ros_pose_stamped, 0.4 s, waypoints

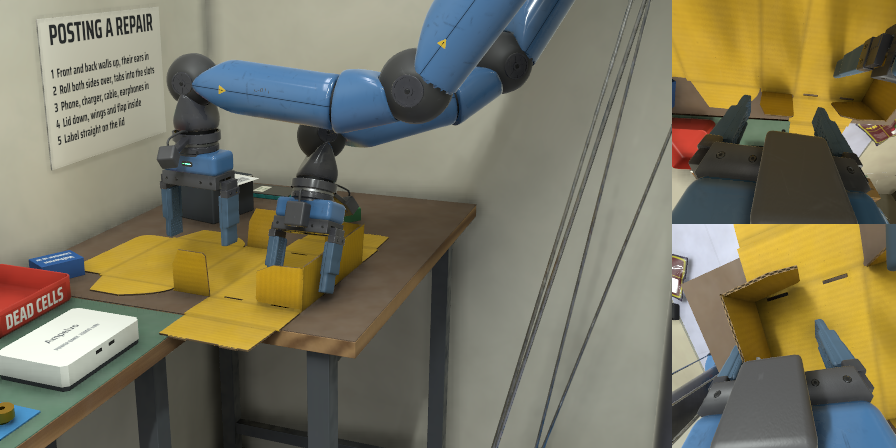R 454 203 22, 1 41 -91, 99 -15 -6, 84. L 595 241 97, 0 0 -100, -99 13 0, 89. Base. Camera -39 1342 492, 34 -89 -29, -93 -36 0
right_pose: {position: {x: 0.4544, y: 0.2031, z: 0.0218}, orientation: {x: -0.745, y: -0.633, z: -0.139, w: 0.158}}
right_gripper: {position: 0.0840}
left_pose: {position: {x: 0.5947, y: 0.2413, z: 0.0966}, orientation: {x: -0.659, y: 0.752, z: 0.000, w: 0.001}}
left_gripper: {position: 0.0895}
base: {forward: 0.0000, left: 0.0000, turn_left: 0.000}

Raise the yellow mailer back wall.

right_pose: {position: {x: 0.4536, y: 0.2029, z: 0.0120}, orientation: {x: -0.745, y: -0.633, z: -0.127, w: 0.170}}
right_gripper: {position: 0.0843}
left_pose: {position: {x: 0.6038, y: 0.2619, z: 0.0603}, orientation: {x: -0.688, y: 0.726, z: -0.002, w: 0.001}}
base: {forward: 0.0002, left: -0.0004, turn_left: 0.000}
